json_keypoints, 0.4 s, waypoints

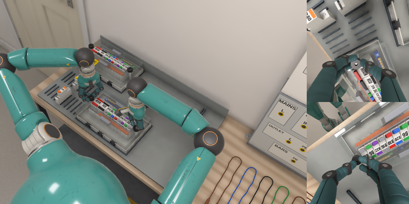R 401 95 113, 0 -1 -100, 42 91 -1, 4, tips 0 -11 146, 12 10 147, -12 10 147. L 386 345 96, 0 1 -100, 89 -45 -1, 10, tips 0 13 144, 12 -9 144, -12 -19 146. Base. Camera -75 -328 1126, 48 35 -80, 65 -76 6
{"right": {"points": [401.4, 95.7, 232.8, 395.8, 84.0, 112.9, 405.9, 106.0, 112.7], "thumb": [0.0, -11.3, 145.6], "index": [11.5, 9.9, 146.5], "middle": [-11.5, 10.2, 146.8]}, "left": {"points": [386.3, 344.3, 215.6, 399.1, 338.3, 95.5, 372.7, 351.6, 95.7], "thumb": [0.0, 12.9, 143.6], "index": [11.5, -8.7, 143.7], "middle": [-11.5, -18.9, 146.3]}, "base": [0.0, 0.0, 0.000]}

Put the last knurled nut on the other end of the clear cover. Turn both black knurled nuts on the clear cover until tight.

{"right": {"points": [399.2, 94.9, 232.9, 404.7, 83.6, 112.9, 393.2, 104.9, 112.8], "thumb": [0.0, -12.0, 145.5], "index": [11.5, 9.5, 146.8], "middle": [-11.5, 10.2, 147.0]}, "left": {"points": [385.2, 344.2, 216.6, 393.4, 339.3, 96.5, 376.1, 349.2, 96.6], "thumb": [0.0, -23.0, 118.1], "index": [11.5, 12.9, 131.9], "middle": [-11.5, 16.0, 127.3]}}
